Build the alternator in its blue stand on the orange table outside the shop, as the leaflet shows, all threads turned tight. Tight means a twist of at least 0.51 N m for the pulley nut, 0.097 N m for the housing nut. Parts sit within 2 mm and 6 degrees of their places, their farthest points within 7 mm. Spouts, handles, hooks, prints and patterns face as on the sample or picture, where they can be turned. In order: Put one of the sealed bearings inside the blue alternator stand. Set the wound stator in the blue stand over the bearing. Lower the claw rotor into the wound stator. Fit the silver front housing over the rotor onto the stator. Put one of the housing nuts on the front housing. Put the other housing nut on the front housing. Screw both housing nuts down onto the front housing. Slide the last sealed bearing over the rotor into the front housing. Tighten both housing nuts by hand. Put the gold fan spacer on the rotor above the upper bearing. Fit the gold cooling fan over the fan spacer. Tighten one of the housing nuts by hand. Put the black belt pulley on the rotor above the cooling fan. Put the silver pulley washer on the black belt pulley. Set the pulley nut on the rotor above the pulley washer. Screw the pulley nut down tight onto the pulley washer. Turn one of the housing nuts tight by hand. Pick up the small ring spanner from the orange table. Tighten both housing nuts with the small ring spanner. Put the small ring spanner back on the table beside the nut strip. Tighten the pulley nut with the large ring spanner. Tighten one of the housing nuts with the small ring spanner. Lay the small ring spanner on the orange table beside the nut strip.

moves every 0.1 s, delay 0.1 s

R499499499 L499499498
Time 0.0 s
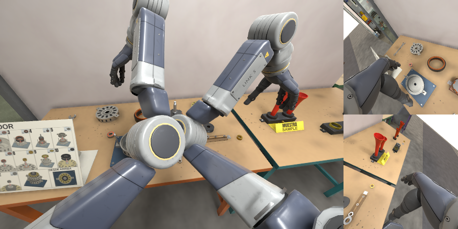C540 R579567345492599510600507503096t515488623i521606624m504606625r487607622l472604602e509568309 L467557363510599505596492472096t515512623i521394624m504394625r487393622l472396602e493553291 E492540

E506508
E519526
E531542
E532542
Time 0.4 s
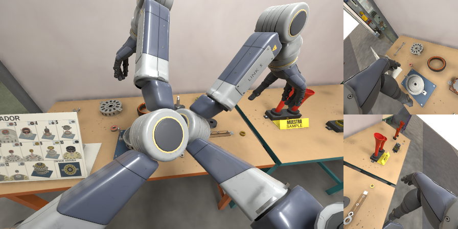C543 R584566342493599510600507499096t515488623i521606624m504606625r487607622l472604602e513567309 L473556365510599505594492468096t515512623i521394624m504394625r487393622l472396602e495551292 E495543

L499500499
hold
hold
hold
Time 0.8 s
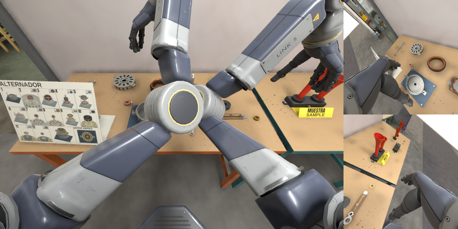C550 R594563335494599511599507489096t515488623i521606624m504606625r487607622l472604602e520564309 L486553368511599504591492460096t515512623i521394624m504394625r487393622l472396602e501549294 E500550

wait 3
R499498498 L499499498
R499495498e500497500 L499495498e499496501
R499491499e500492500 L499490498e499490501
R500486499e500487500 L499486499e499485501
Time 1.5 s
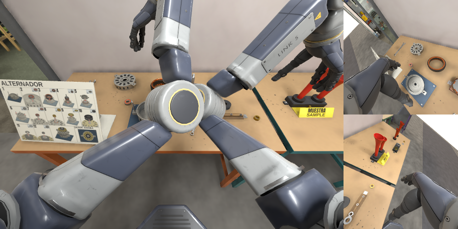C550 R594563335494599511599507489096t515488623i521606624m504606625r487607622l472604602e520565309 L486553368511599504591492459096t515512623i521394624m504394625r487393622l472396602e501550294 E500550

R499481498e500482500 L500482499e499482501
R499477498e500478500 L499477498e499478501
R499474499e501476500 L499474498e498475502
R499470499e502473501 L499470499e496471502
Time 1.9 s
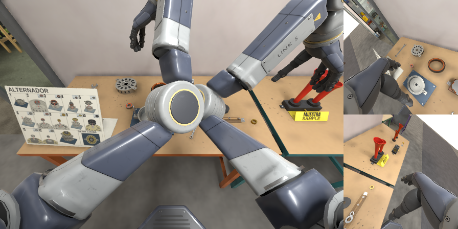C550 R594563335494599511599507489096t515488623i521606624m504606625r487607622l472604602e520566309 L486553368511599504591492459096t515512623i521394624m504394625r487393622l472396602e501550294 E500550

R499472499e502474501 L499472499e497472502
R499476499e501478500 L499476498e498476501
R499478498e500480500 L499479498e498479501
R499481498e500482500 L499482499e498482501
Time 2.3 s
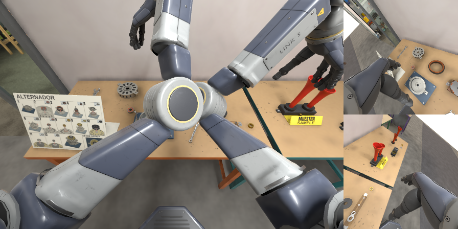C550 R594561335494599511599507489096t515488623i521606624m504606625r487607622l472604602e521564309 L486551368511599504591492459096t515512623i521394624m504394625r487393622l472396602e501548294 E500550

R499482499e500483500 L498483499e499483502
R499480499e501481500 L498480498e499481501
R499479498e500480500 L499479498e499479501
R499479498e500480500 L499479498e499479501
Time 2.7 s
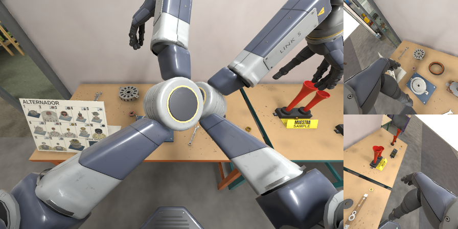C550 R594561335494599511599507489096t515488623i521606624m504606625r487607622l472604602e521564309 L486551368511599504591492459096t515512623i521394624m504394625r487393622l472396602e501549294 E500550

R499478499e501479500 L499478498e498478501
R499481499e501482500 L499481499e499481501
R499480498e501481500 L499480499e498480502
R500478499e500479500 L499478499e499478501
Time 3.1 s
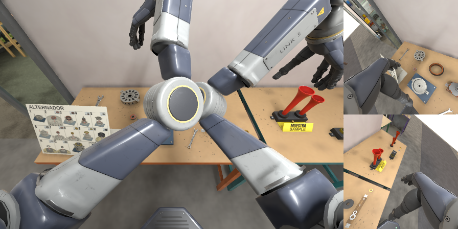C550 R594562335494599511599507489096t515488623i521606624m504606625r487607622l472604602e521564309 L486552368511599504591492459096t515512623i521394624m504394625r487393622l472396602e501549294 E500550

R499477499e500478500 L499477498e499477501
R499476498e500478500 L499477498e498477501
R499478498e500480500 L499479498e498479502
R499479499e500481500 L499480498e499480501
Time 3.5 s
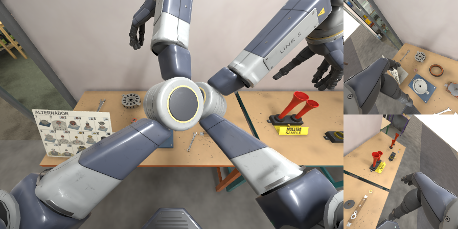C550 R594561335494599511599507489096t515488623i521606624m504606625r487607622l472604602e521564309 L486551368511599504591492459096t515512623i521394624m504394625r487393622l472396602e501548294 E500550

R499479499e500480500 L499479498e499479501
R499480498e500480500 L499479498e499479501
R499483498e499483499 L499482498e500482501
R499487499e499487499 L499488498e500487501
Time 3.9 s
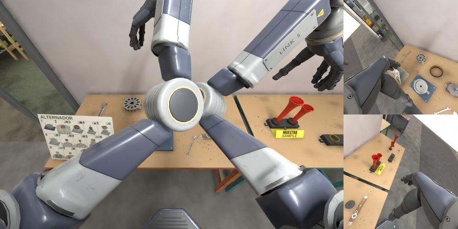C550 R594562335494599511599507489096t515488623i521606624m504606625r487607622l472604602e521564309 L486552368511599504591492459096t515512623i521394624m504394625r487393622l472396602e501549294 E500550

R499492499 L499493499e499492501
hold
hold
hold
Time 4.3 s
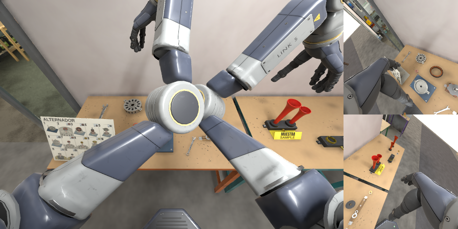C550 R594563335494599511599507489096t515488623i521606624m504606625r487607622l472604602e520564309 L486554368511599504591492459096t515512623i521394624m504394625r487393622l472396602e501549294 E500550

hold
hold
hold
R500499499501500499500
R502498500502499499500
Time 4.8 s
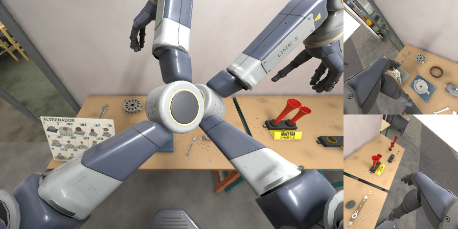C550 R594563335494599511599507489096t515488623i521606624m504606625r487607622l472604602e520564309 L486553368511599504591492459096t515512623i521394624m504394625r487393622l472396602e501549293 E500550

R504496502503498498500e507504503
R507495504505497497500e510508504
R509494505506496496500e511509504
R511492506507495495500e512511504
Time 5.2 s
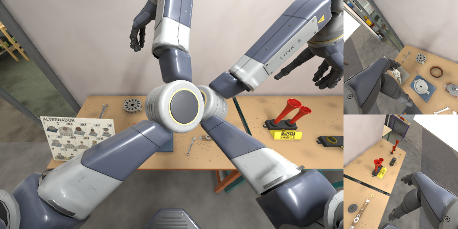C550 R597562337497599517600504493096t515488623i521606624m504606625r487607622l472604602e522566309 L486553368511599504591492459096t515512623i521394624m504394625r487393622l472396602e501549293 E500550

R512489508508494493500e516511505
R513487509509492492500e518514505
R513485510510491490500e520516504
R512482511511490488500e521517503
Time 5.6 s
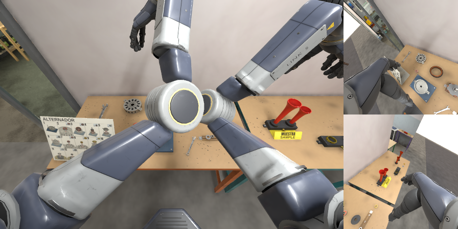C550 R603557342505596528600494504096t515488623i521606624m504606625r487607622l472604602e529570311 L486553368511599504591492459096t515512623i521394624m504394625r487393622l472396602e501549293 E500550

R510479513511489487500e522519502
R508477513510487485500e527518502
R505475513510485483500e528521500
R500475513510484482500e529522498
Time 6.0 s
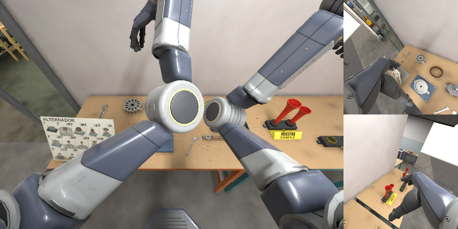C550 R608548348518588544594471519096t515488623i521606624m504606625r487607622l472604602e539578313 L486553368511599504591492459096t515512623i521394624m504394625r487393622l472396602e501549293 E500550

R495475513509483481500e529522496 L498499498
R489476513508482479500e531523493
R482477513507480478500e532523491
R475482512504479477500e533523488
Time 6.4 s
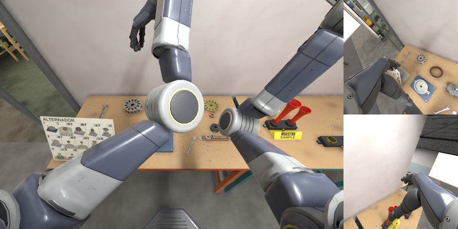C550 R606537356529574560573442536096t515488623i521606624m504606625r487607622l472604602e552587311 L486553368511599504591492459096t515512623i521394624m504394625r487393622l472396602e501549293 E500550

R470489512502478476500e535523485
R468498512499477475500e538523481
R468509512495477474500e542522477
R473522512490479474500e544520472
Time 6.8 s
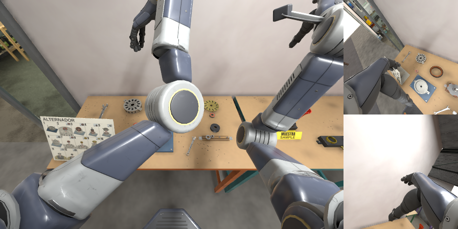C550 R594534362532563571532422554096t515488623i521606624m504606625r487607622l472604602e567597305 L486553368511599504591492459096t515512623i521394624m504394625r487393622l472396602e501549293 E500550

R482536511486483475500e543517469
R493546509483487478500e541514467
R502553506481489481500e538511465
R509557503480491484500e533508464
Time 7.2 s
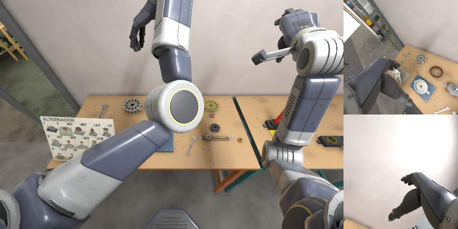C550 R588551367539565565490433574096t515488623i521606624m504606625r487607622l472604602e586604292 L486553368511599504591492459096t515512623i521394624m504394625r487393622l472396602e501549294 E500550

R512560499480492487500e529507464
R512561494480492490500e525507464
R512561489481492492500e520506465
R511559486482492495500e516506466
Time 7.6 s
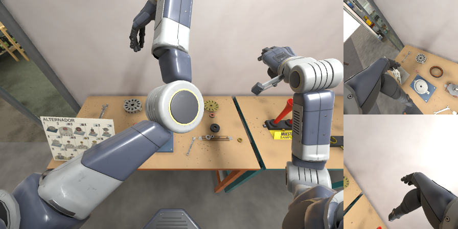C550 R593578365545575549470461587096t515488623i521606624m504606625r487607622l472604602e599608276 L486553368511599504591492459096t515512623i521394624m504394625r487393622l472396602e501549294 E500550

R510556483483492497500e513505468
R508552481485493499500e510504470
R506548480486494501500e508503472
R503543480488494502500e506502475
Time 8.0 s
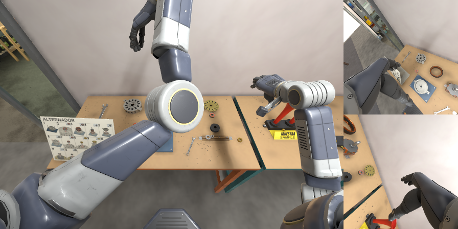C550 R598603358544583535459484590096t515488623i521606624m504606625r487607622l472604602e604611262 L486553368511599504591492459096t515512623i521394624m504394625r487393622l472396602e501549294 E500550

R502538480490495502500e504502477
R501533481491496503500e502502481
R499527483492497503500e501502485
R498521486494497502500e501501489
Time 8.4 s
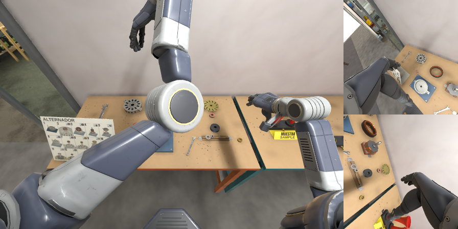C550 R599619350538589525452496588096t515488623i521606624m504606625r487607622l472604602e606612251 L486553368511599504591492459096t515512623i521394624m504394625r487393622l472396602e501549294 E500550

R498516489496498502500e501501491
R499511492497499502500e500500494
R499505495498499501500
R498501497
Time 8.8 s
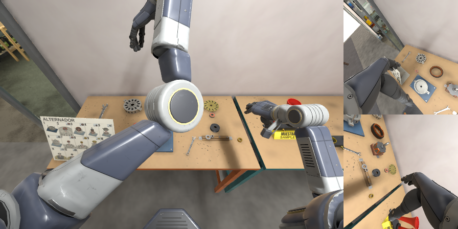C550 R598626346535591521450500587096t515488623i521606624m504606625r487607622l472604602e606613246 L486553368511599504591492459096t515512623i521394624m504394625r487393622l472396602e501549294 E500550

hold
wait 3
R499498498
hold
R498498498
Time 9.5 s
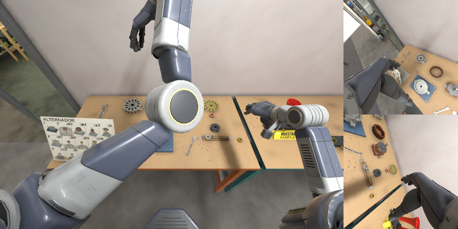C550 R598626345535591520450500586096t515488623i521606624m504606625r487607622l472604602e606613246 L486553368511599504591492459096t515512623i521394624m504394625r487393622l472396602e501549294 E500550

hold
hold
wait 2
L496500499
L492501501501500502500
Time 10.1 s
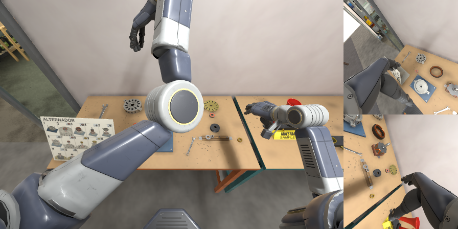C550 R598626345535591520450500586096t515488623i521606624m504606625r487607622l472604602e606613246 L486553368511599504591492459096t515512623i521394624m504394625r487393622l472396602e501549294 E500550

R499499499 L488502503502500504500
L483503504502500505500
L479503505502501506500e494514507
L475504506502501508500e491518510
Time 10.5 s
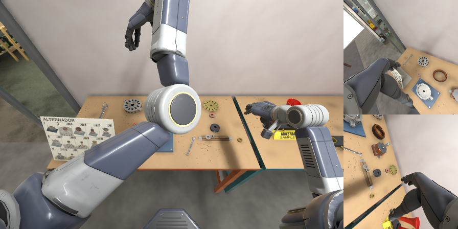C550 R598626345535591520450500586096t515488623i521606624m504606625r487607622l472604602e606613246 L480554370505600506591498459096t515512623i521394624m504394625r487393622l472396602e500552295 E500550

Re500500502 L472504506503501510500e491520510
Re499499502 L469503506503501512500e490523509
L467501505503502514500e488526509
L466500504503503516500e486529509
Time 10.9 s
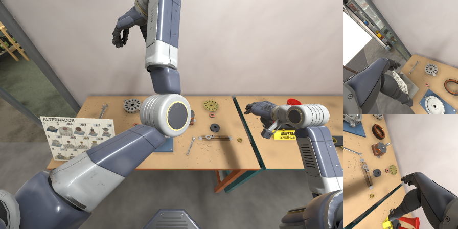C550 R598626345535591520450500586096t515488623i521606624m504606625r487607622l472604602e606613246 L468556374488599510589515457096t515512623i521394624m504394625r487393622l472396602e497561299 E500550

L465499503502504518500e484529509
L466498502501504520500e481531508
L468497500500505522500e478535506
L472495497499507524500e475538504
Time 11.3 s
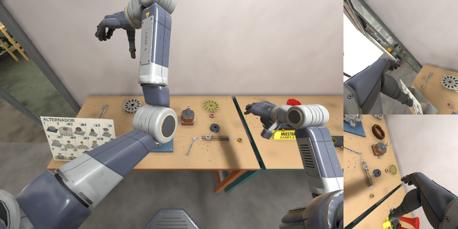C550 R598626345535591520450500586096t515488623i521606624m504606625r487607622l472604602e606613246 L453555376462591514579540453096t515512623i521394624m504394625r487393622l472396602e490574302 E500550

L477494496498508526500e474539501
L483495494497509528500e473540497
L490496493495510530500e471540493
L497497491494511531500e469539490
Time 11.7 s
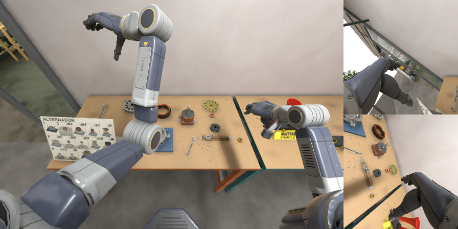C550 R598626345535591520450500586096t515488623i521606624m504606625r487607622l472604602e606613246 L443552375431570518550564442096t515512623i521394624m504394625r487393622l472396602e479591303 E500550

L504501490492512532500e467539486
L512507490490513533500e466538482
L517515492487515532500e464536479
L519526497484518529500e461532478
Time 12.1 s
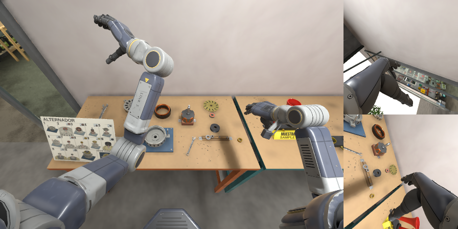C550 R598626345535591520450500586096t515488623i521606624m504606625r487607622l472604602e606613246 L446552372409532527503569428096t515512623i521394624m504394625r487393622l472396602e465608296 E500550

L516538504481521523500e459525479
L508546512479520514500e461516484
L499548516479517505500e466506491
L493547517479514500500e469501496
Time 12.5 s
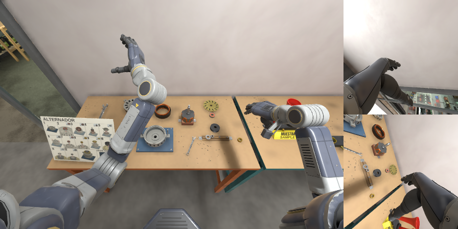C550 R598626345535591520450500586096t515488623i521606624m504606625r487607622l472604602e606613246 L452569376413516547463541417096t515512623i521394624m504394625r487393622l472396602e448619288 E500550

L490546515480512497500e471498497
L488545511481511495500e471497497
L487544507481511493500e472497496
L487544502481510492500e473496494
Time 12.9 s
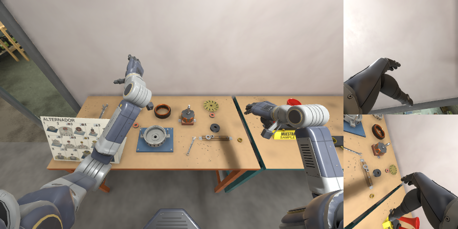C550 R598626345535591520450500586096t515488623i521606624m504606625r487607622l472604602e606613246 L449590382424535554449518416096t515512623i521394624m504394625r487393622l472396602e435619285 E500550

L488542498482510491500e473496493
L489541494483510490500e474496491
L491539490483510490500e475496489
L492536486484509489500e476496488
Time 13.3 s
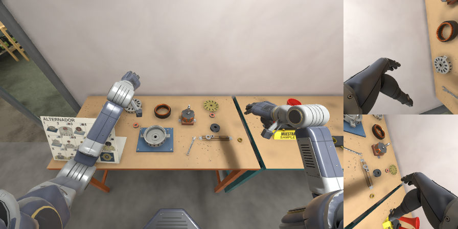C550 R598626345535591520450500586096t515488623i521606624m504606625r487607622l472604602e606613246 L445609381438558552438504422096t515512623i521394624m504394625r487393622l472396602e423618281 E500550

L492534483485508488500e477497487
L492530480486507488500e478497486
L491526478487507487500e479496484
L489521477488505487500e480495483
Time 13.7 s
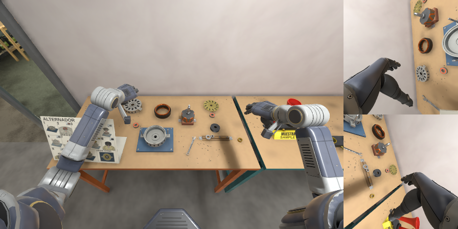C550 R598626345535591520450500586096t515488623i521606624m504606625r487607622l472604602e606613246 L442624374455578544429499430096t515512623i521394624m504394625r487393622l472396602e413617275 E500550

L485517476489503487500e480495481
L481511475491501488500e481496480
L477506476493498490500e483496479
L473501478495495493500e486496479
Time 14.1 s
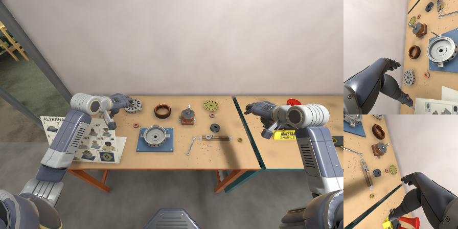C550 R598626345535591520450500586096t515488623i521606624m504606625r487607622l472604602e606613246 L436631363472590533426502432096t515512623i521394624m504394625r487393622l472396602e405616266 E500550

L469498480497493496500e488496480
L468496481498492498500e489497481
L468494482499491500500e491497483
L468493484499491501500e492497485
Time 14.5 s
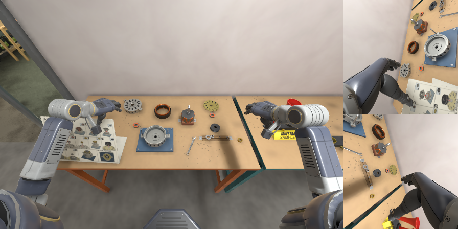C550 R598626345535591520450500586096t515488623i521606624m504606625r487607622l472604602e606613246 L423630355474593527434503425096t515512623i521394624m504394625r487393622l472396602e399614256 E500550

L470493485499491502500e494497487
L474493486500491502500e495497488
L478494487500493502500
L481495488500494502500
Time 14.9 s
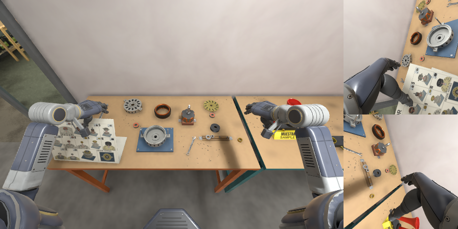C550 R598626345535591520450500586096t515488623i521606624m504606625r487607622l472604602e606613246 L410628349468592523445501417096t515512623i521394624m504394625r487393622l472396602e397614250 E500550

L486495491500495502500
L491496494500497501500
L495498496500498501500
hold
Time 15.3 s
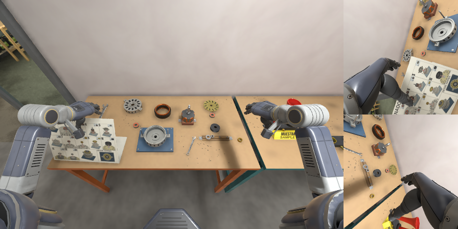C550 R598626345535591520450500586096t515488623i521606624m504606625r487607622l472604602e606613246 L405626345465591521450500414096t515512623i521394624m504394625r487393622l472396602e396614246 E500550

hold
L500499499
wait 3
L500500498
L500499498
L500499498
hold
hold
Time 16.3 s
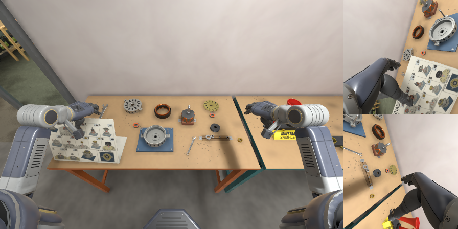C550 R598626345535591520450500586096t515488623i521606624m504606625r487607622l472604602e606613246 L404626345465591520450500413096t515512623i521394624m504394625r487393622l472396602e396614246 E500550

B502502500
B507509500
B515520500
B524530500
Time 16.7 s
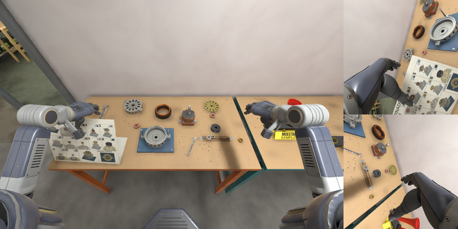C550 R598626346535591521450500586096t515488623i521606624m504606625r487607622l472604602e606613247 L404625346464591521450500413096t515512623i521394624m504394625r487393622l472396602e396614247 E500550

B531538500
B535544500
B538548499
B539549499
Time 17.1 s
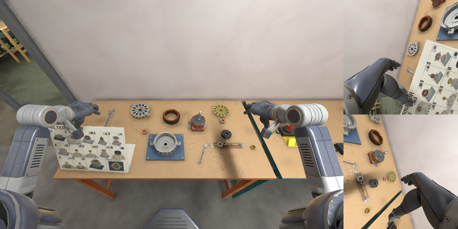C550 R598626346535591520450500586096t515488623i521606624m504606625r487607622l472604602e609613245 L404626345465591520450500413096t515512623i521394624m504394625r487393622l472396602e399614244 E500550

B539548500
B536545500
B532540500
B526533500
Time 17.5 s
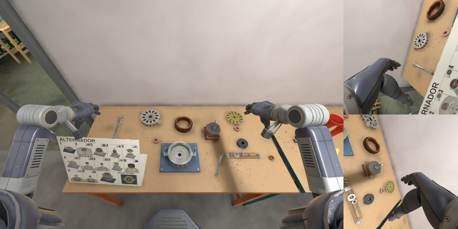C550 R599625345535591520450500586096t515488623i521606624m504606625r487607622l472604602e609613244 L405626345465591520450500413096t515512623i521394624m504394625r487393622l472396602e399614244 E500550

B520524500
B512515500
hold
hold
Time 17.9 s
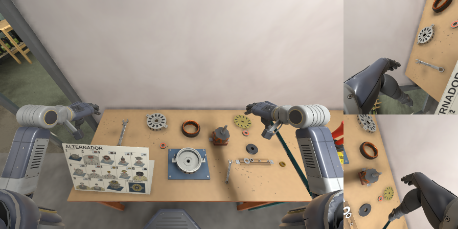C550 R599625344536591520450501586096t515488623i521606624m504606625r487607622l472604602e608613244 L405626344465591520450500413096t515512623i521394624m504394625r487393622l472396602e399614244 E500550

hold
hold
hold
hold
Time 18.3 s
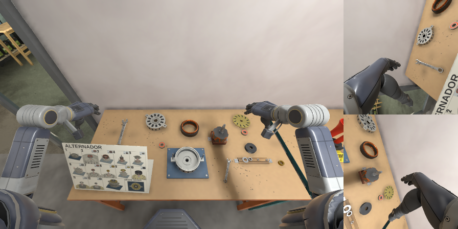C550 R598626346535591521450500586096t515488623i521606624m504606625r487607622l472604602e605613247 L404625345464591521450500413096t515512623i521394624m504394625r487393622l472396602e395614247 E500550

hold
hold
hold
hold
